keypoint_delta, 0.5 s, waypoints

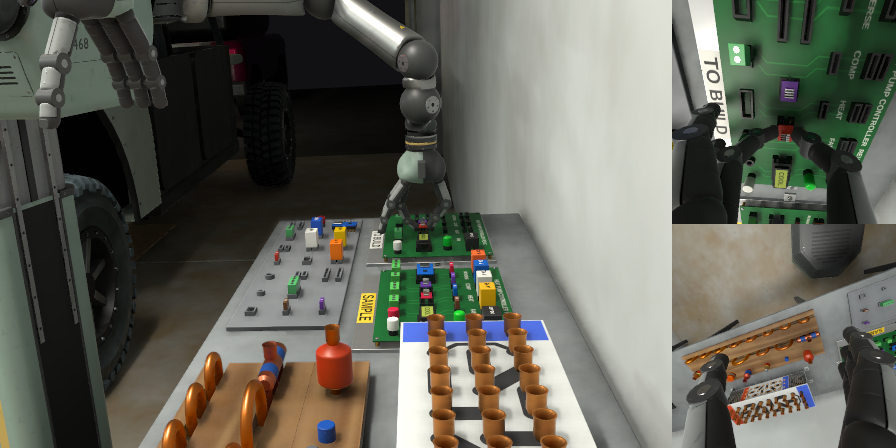R -252 74 788, 0 100 0, 37 0 93, 126, tips 0 -75 145, 23 74 147, 0 74 147, -23 74 147. L 145 404 1416, -2 100 0, 100 2 -10, 11, tips 0 17 144, 23 -78 145, 0 -12 146, -23 -78 145. Base. Camera 448, -2 27 96, 100 6 0

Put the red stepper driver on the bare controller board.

R500500500t500500500i500500500m500500500r500500500 L500505500488499501510499499t500491497i500500500m500514494r500500500 B499500500
